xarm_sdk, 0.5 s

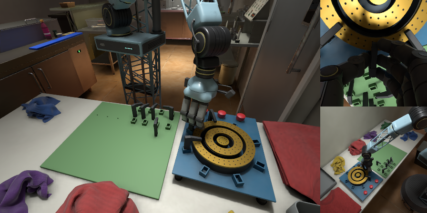R 435 644 133, 9 -1 -100, 98 -15 9, 5, tips 0 -16 176, 30 14 178, 0 13 178, -30 11 178. Camera 889 744 533, -70 -39 -60, -47 88 -3
arm.set_servo_cartesian([434.8, 643.6, 133.0, 174.7, -0.4, 81.4])
arm.set_gripper_position(28)
arm.move_thumb(0.0, -15.6, 175.8)
arm.move_index(30.3, 14.4, 178.1)
arm.move_middle(0.0, 12.8, 177.7)
arm.move_ring(-30.3, 11.2, 178.4)

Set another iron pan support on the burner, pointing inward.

arm.set_servo_cartesian([434.7, 644.1, 120.9, 174.7, -0.5, 81.4])
arm.set_gripper_position(0)
arm.move_thumb(0.0, -0.9, 169.2)
arm.move_index(30.3, 6.1, 175.0)
arm.move_middle(0.0, 6.5, 174.9)
arm.move_ring(-30.3, 1.1, 174.4)
